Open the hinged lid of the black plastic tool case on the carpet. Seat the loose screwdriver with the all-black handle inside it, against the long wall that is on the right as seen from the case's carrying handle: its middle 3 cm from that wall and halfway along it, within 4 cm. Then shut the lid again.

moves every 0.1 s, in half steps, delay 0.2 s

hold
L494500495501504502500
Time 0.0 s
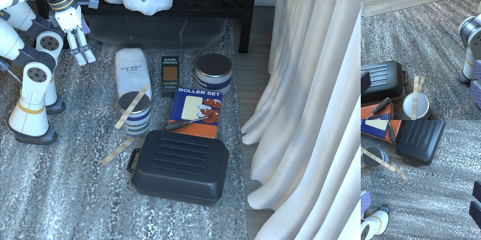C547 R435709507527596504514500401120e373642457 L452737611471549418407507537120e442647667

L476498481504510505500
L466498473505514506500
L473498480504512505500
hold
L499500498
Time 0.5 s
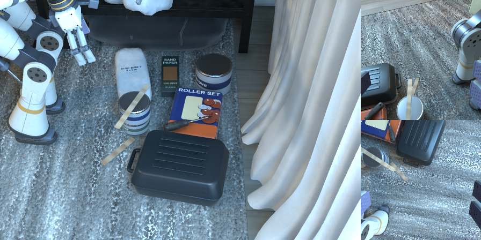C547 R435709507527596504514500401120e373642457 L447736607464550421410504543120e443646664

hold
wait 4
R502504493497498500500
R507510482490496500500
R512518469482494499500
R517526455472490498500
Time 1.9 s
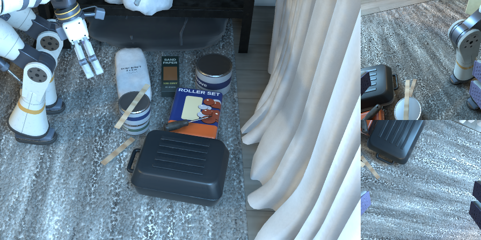C547 R440716496529594483526475407120e381640458 L447736607463550421410503544120e444646663

R550556491454454491500e569540524
R546562516460450490500e566552529
R540566540466448488500e555566531
R529570563472446486500e546576536
R516570580478448487500e533584538
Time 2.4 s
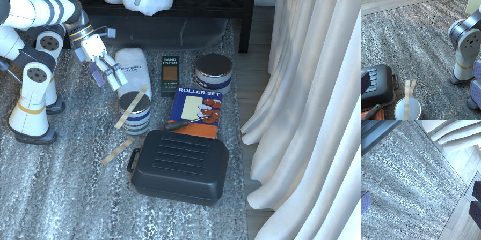C547 R452730490545580461552440439120e398647463 L447737607463550421410503544120e444646663

R503566589485452486500e521584539
R492562595491458487500e508582539
R483552592496464488500e499574536
R477542581499470488500e491564531
R475532568501478492500e488552524
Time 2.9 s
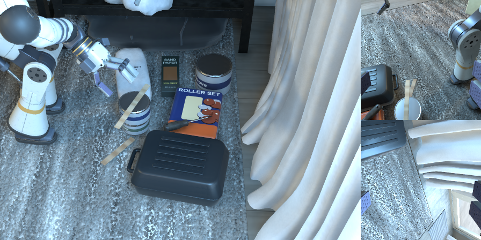C547 R456747509568567471562426476120e407667473 L447736607463550421410503544120e444646663

R481520549502484493500e489536515
R490510530e491520509
Re495508504
hold
hold
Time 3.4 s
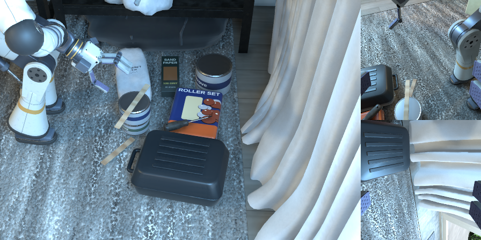C547 R451754524577562483560421487120e405679479 L447736607463550421410503544120e444646663

hold
R498502501
R498506501 L500504500501500502500
R497514500e510508503 L497514500e501514502
R497524500e514516502 L497524500e502526506
R497532500e516526501 L498532501e501534509
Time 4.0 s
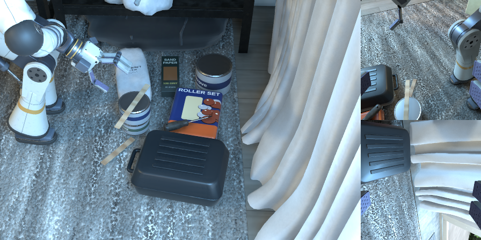C547 R451755525577562483560421487120e405679479 L447737607463550421410503544120e444646662

R500540500e514534502 L500538500e503540508
R500548500e514540505 L500548500e504548505
R500554500e513544508 L500554500e504554502
R502546499500500500500e511540505 L500548500e505548504
R500546500e511540502 L498546501e505546504
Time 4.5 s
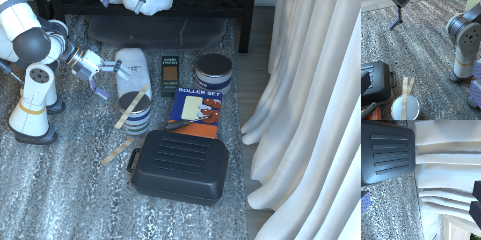C547 R450764524577562484561422487120e408687481 L446746607463550422410502544120e444655664

R498540501e510540500 L500540500e506542505
R501540502e510542500 L500542500500500500500e506542505
R500544500e509544499 L500544500e506544505
R500548500e510546500 L500546500e508546504
R500544500e510546500 L502544499e509544506
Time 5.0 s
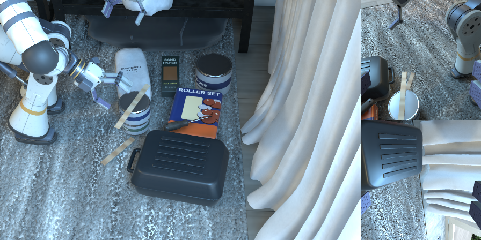C547 R450774524577562484561421487120e411697481 L446756607463550422410502544120e446666665

R500544500498500501500e509546499 L502544499e509546506
R500544500e509546499 L500544500e508544507
R500542500500500500500e509544499 L500542500e509542506
R500542500e512546499 L500542500e509542506
R500542500e510546497 L501542502e510542507
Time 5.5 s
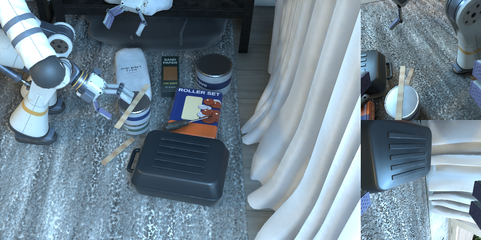C547 R450787524576562483561422487120e413709481 L446769607463550422410502544120e448678666

R500542500e510548497 L501542502e510542507
R500544500e510550497 L500544500e510546507
R500544500e510550497 L500544500e511544509
R503544500e513550498 L500542500e511544509
R503544500e513550498 L500542500e511544509
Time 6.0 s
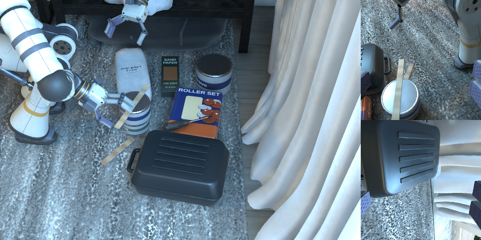C547 R450798524576562484561422487120e416721481 L446780607463550422410502544120e450688668

R500544500e512550499 L500542500e511544509
R500542500e510548497 L502542499e510544507
R503538500e510546497 L503540500e510542507
R503538500e512546499 L500538500e509540509
R502542499e513546501 L500540500e509542509
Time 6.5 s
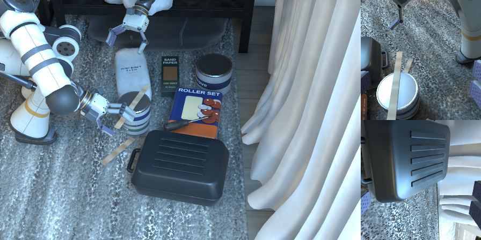C547 R450809524576562484561422487120e419733480 L446791607463550422410502544120e453699670

R502540499e513544501 L500540500e508540507
R500538500500500497500e511544502 L503540500e509540506
R500536500e512542503 L500538500e506538505
R501532502e511536502 L500532500e505532506
R501524502e510524503 L500522500
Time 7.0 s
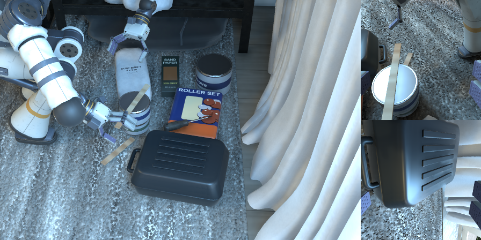C547 R451819524577562484561422487120e422745480 L447801607463550422410502544120e455709672

R500514500e508512504 L500514500
R500506500 L500506500
L500504500
R500502500
hold
